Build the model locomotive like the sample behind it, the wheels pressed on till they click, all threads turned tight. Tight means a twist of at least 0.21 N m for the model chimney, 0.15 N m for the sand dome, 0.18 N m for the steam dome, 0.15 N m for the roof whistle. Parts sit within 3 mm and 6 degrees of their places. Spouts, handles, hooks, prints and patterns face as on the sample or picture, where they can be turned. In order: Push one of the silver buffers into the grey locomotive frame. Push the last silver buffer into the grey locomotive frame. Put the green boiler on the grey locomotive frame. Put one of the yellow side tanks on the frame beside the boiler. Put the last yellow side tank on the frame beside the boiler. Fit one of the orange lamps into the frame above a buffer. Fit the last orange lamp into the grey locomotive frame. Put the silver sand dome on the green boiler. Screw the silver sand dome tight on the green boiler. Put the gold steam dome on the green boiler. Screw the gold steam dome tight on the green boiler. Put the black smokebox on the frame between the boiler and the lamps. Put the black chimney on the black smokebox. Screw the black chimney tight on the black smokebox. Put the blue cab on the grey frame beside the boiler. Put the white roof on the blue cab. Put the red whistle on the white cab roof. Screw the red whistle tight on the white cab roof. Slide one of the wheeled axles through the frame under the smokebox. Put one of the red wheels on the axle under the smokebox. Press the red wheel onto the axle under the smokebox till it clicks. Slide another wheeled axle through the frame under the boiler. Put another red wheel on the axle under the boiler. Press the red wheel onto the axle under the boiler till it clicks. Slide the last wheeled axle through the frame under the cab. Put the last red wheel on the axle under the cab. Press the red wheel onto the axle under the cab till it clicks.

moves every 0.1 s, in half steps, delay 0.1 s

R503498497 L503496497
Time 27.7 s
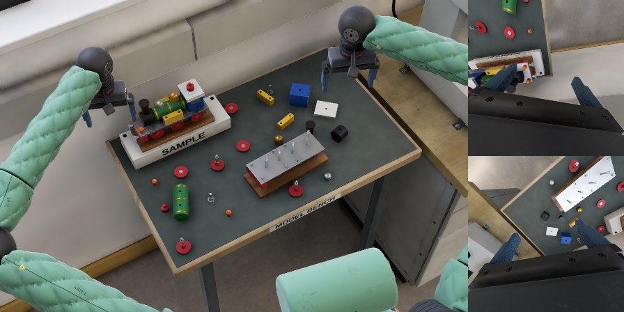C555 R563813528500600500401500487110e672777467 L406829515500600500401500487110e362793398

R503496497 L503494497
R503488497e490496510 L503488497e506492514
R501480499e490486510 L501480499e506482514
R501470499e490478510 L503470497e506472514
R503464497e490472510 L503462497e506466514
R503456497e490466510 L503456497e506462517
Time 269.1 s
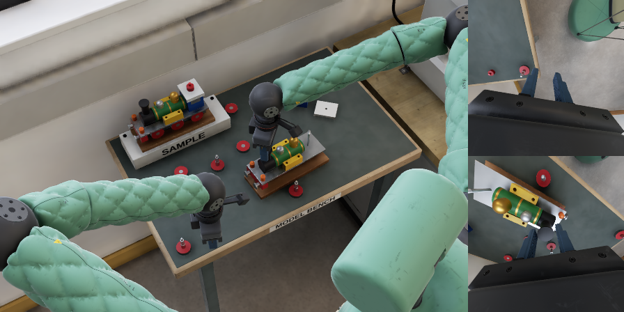C555 R510853505500600500468500405037e630762523 L475849436500600501513501401031e403716366

R500496497501594499500
R500498494501608499500
R500498494500610500500e492506503
R500498494500610500500 Le497510509
R500498494501610499500e489506503
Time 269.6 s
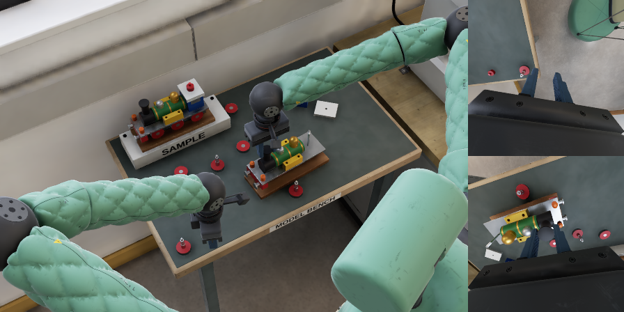C555 R510853505500600500407500462029e630762523 L475848436500600500513501401031e403716365

R500498494501612499500
R498498496501610499500
R500498494500610500500e487510502
R500498494500612500500
R498498496500610500500e492506503
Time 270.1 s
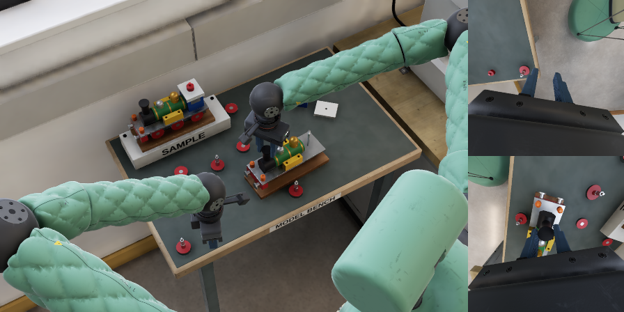C555 R510853505500600500418500557029e630764523 L475849436500600500513501401031e403717365

R498498496500612500500
R498498496500612500500
R498498496500612500500e490510502
R498498496500610500500
R498498496500612500500
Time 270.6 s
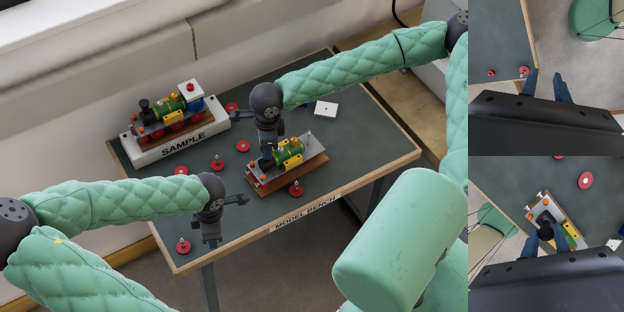C555 R510853505500600500502500600029e631765523 L475849436500600500513501401031e403716366

R498498496500612500500e490510502 Le500510506
R498498496500610500500
R498498496500610500500e489508503
R498498496500610500500
R498498496500612500500e489506503
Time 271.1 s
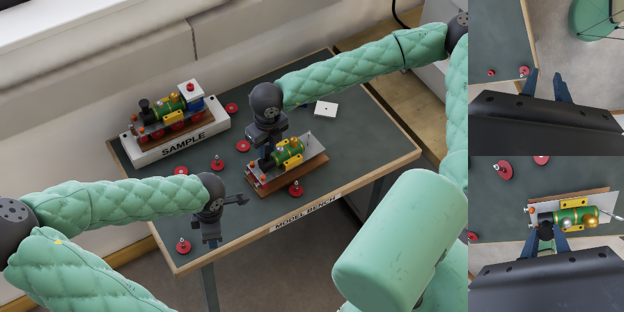C555 R510853505500600500585500552029e631766523 L475849436500600500513501401031e403716365

R498498496500610500500
R498498496500612500500
R500498497500610500500e490512502
R500498497500610500500
R500498497500600500510
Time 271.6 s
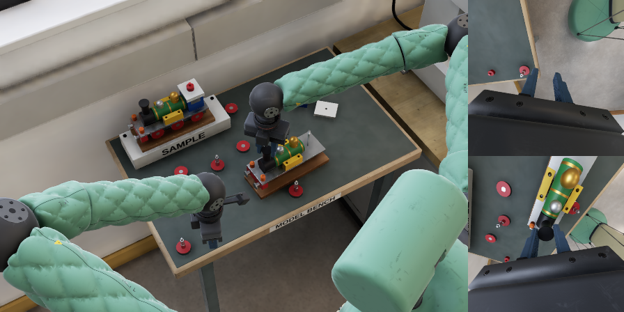C555 R510853505500600500590500457029e631768523 L475849436500600500513501401031e403716365

R500498497500550500508
R500496497500492500500e486496503
R500496497500440500500
R501496496500406500500
R501496496500392500500e489496503
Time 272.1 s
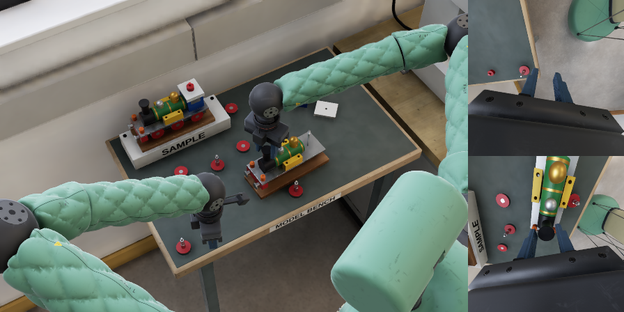C555 R510853505500600500588500452037e631768523 L475849436500600500513501401031e403717365

R500496497500390500500
R500496497500388500500
R500500497500390500500e489502503
R500496497500390500500
R500496497500390500500e487498505
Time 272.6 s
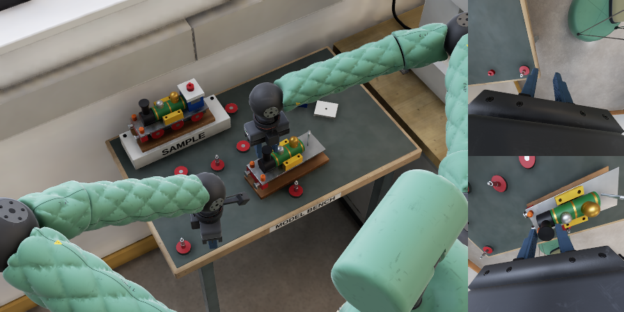C555 R510853505500600500588500547037e631767523 L475849436500600500513501401031e403716365

R501498496500390500500
R500496497500388500500e487494502
R500496497500390500500
R500496497500388500500
R500496497500390500500e489498503 Le499510504
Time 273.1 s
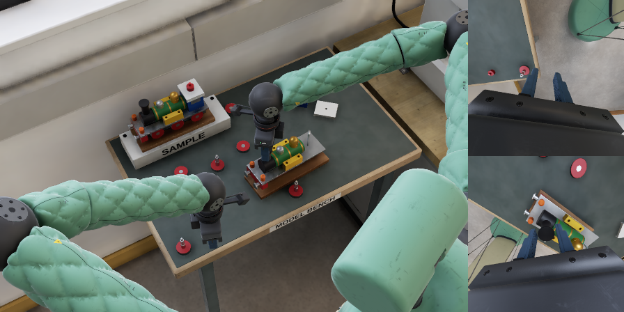C555 R510853505501600500509500600037e631765523 L475849436500600501513501401031e403716366

R500496497500390500500
R498496496499390501500e484494502
R500498494499388501500
R500496497500390500500
R500496497500390500500e486496503
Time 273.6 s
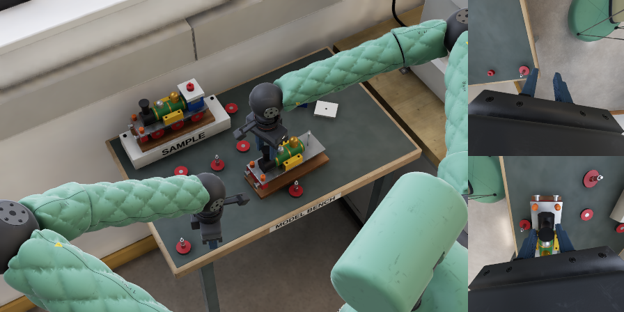C555 R510853505500600500421500561037e630764523 L475849436500600500513501401031e403717365

R500498497500390500500
R500498497500390500500
R501500496500390500500e484500502
R500496497500390500500
R500494497500390500500
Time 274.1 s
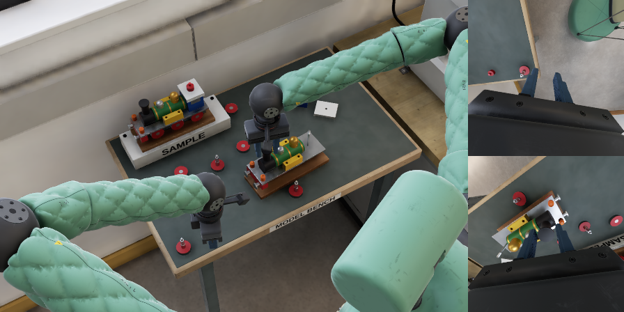C555 R510853505500600500405500467037e630763523 L475849436500600500513501401031e403717365

R500494497500390500500e489496503
R500498497500390500500
R500496497500398500500
R500498497500432500500
hold
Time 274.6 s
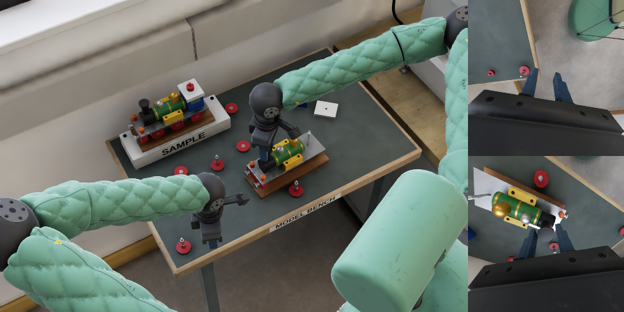C555 R510853505500600500471500404037e630762523 L475849436500600500513500401031e403716365

hold
hold
R501496496500516500482e484500502
R501498496500536500500
R500498497501566499500
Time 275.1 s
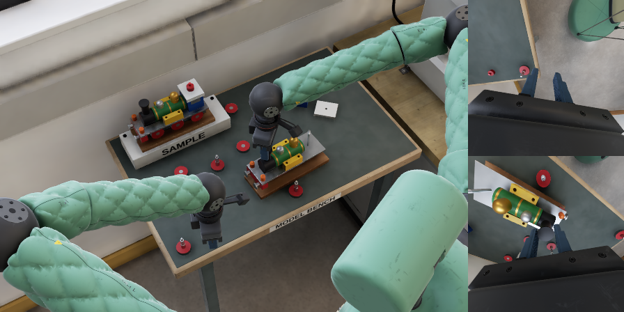C555 R510853505500600500468500405030e630761523 L475849436500600500513501401031e403716365

R498498496501592499500e486506503
R498498496500608500500
R498498496503612500500
R501498496501614499500e489504503
R500498494500612500500
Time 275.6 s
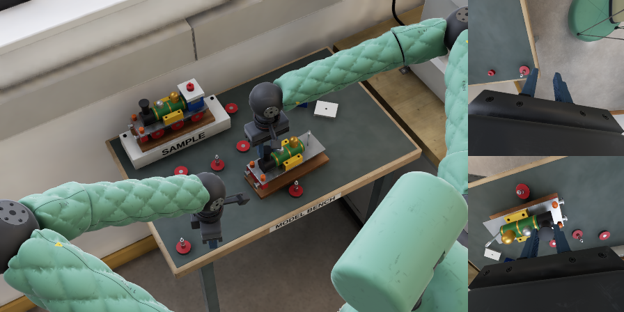C555 R510853505500600500408500462029e630763523 L475849436500600501513501401031e403717365

R500498494500610500500
R500498494500612500500e487512502
R500498494500612500500
R498498496500612500500
R498498496500612500500e492508503
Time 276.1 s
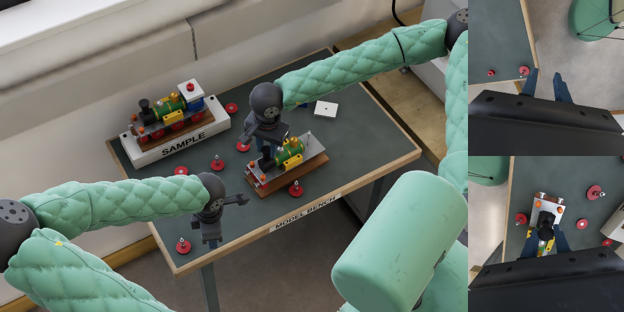C555 R510853505500600500418500557029e630764523 L475849436500600500513501401031e403717365

R498498496500612500500
R498498496500610500500
R498498496500610500500e490510502
R498498496500610500500
R498498496500610500500
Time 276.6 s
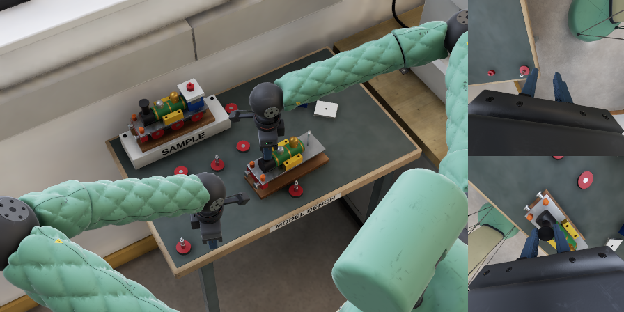C555 R510853505500600500502500600029e631765523 L475849436500600500513501401031e403716366

R498498496500612500500e490508499
R498498496500612500500
R498498496500612500500
R498498496500612500500e492508503
R498498496500612500500
